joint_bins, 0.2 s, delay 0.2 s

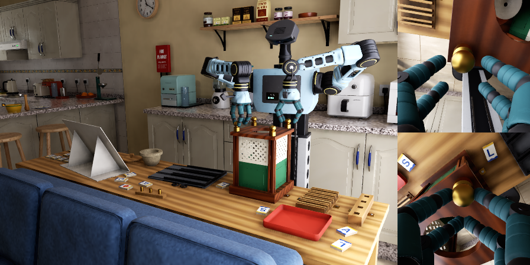R joints 110 16 -104 73 -69 88 7, 530 -54 303, 0 0 -100, -67 -74 0, 20, tips 19 -18 130, 19 17 131, -19 6 127, -19 -5 127. L joints 128 38 -114 118 117 -79 162, 387 111 304, 0 0 -100, 2 -100 0, 39, tips 18 27 131, 19 -28 131, -19 -27 131, -19 27 131. Torso joints 718. Base. Camera 1854 474 556, -86 -47 -20, -48 88 -2

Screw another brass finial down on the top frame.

130 123 122 119 133 126 206 11 128 128 128 128 128 128 128 127 127 128 129 127 128 128 128 128 128 128 128 89 128 128 128 128 128 128 128 128 128 128 128 128 128 128 128 128
